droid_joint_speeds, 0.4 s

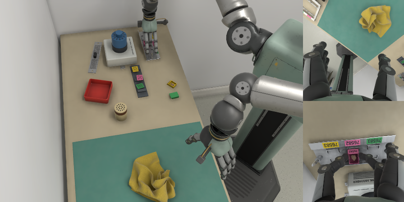R joints 40 128 -102 94 -32 27 12, 31 -731 30, 4 4 -100, 58 81 5, 24, tips 0 -22 145, 23 84 142, 0 20 146, -23 83 143. L joints 131 -3 -109 86 -71 42 -90, 479 -80 274, 0 0 -100, 0 -100 0, 126, tips 0 76 145, 23 -74 147, 0 -74 147, -23 -74 147. Torso joints 679. Base. Camera 909 22 1101, -45 -36 -81, -67 74 4

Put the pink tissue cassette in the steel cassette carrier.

[0.01, -0.01, -0.03, 0.00, 0.02, -0.02, 0.00, 0.93, 0.000, 0.000, 0.000, 0.000, 0.000, 0.000, 0.000, 0.000, 0.000, 0.000, 0.000, 0.000, 0.00, 0.00, 0.00, 0.00, 0.00, 0.00, 0.00, 0.00, 0.000, 0.000, 0.000, 0.000, 0.000, 0.000, 0.000, 0.000, 0.000, 0.000, 0.000, 0.000, 0.000, 0.000, 0.000, 0.000]
